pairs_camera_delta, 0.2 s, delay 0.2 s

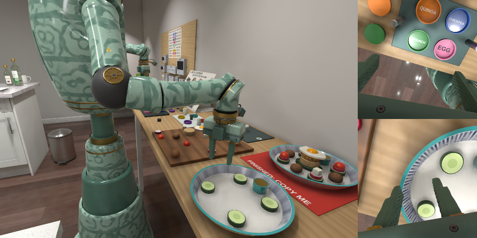R 128 119 552, -2 95 32, 83 20 -53, 46. L -234 -243 1228, -2 95 32, 44 29 -85, 110. Base. Camera 357, 2 -95 -32

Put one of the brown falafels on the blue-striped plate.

R: position x=-104 y=-24 z=+65 rotation rx=+0.5 ry=-8.0 rz=-2.3 | L: position x=+0 y=+0 z=+0 | base forward=+0 left=+0 turn_left=+0.0
